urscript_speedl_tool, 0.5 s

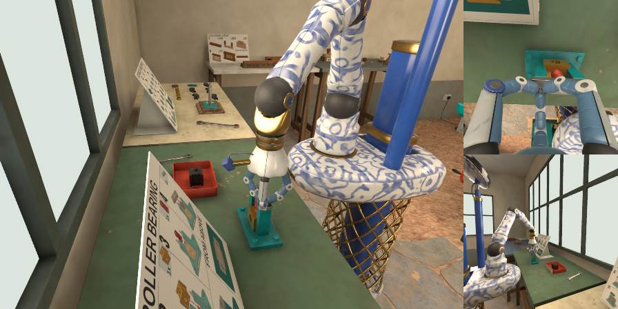R 88 403 537, 1 100 -1, 26 0 97, 8, tips 0 -13 131, 10 6 132, -10 5 132. Base. Camera 508, 1 46 89, 100 -2 0

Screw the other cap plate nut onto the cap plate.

speedl(in_tool([0.000, 0.000, -0.004, 0.00, 0.00, -0.04]), a=5)
rq_move(236)
set_thumb([0.000, -0.010, 0.006])
set_index([0.015, 0.009, 0.009])
set_middle([-0.015, 0.008, 0.010])
set_base([0.000, 0.000, 0.000])
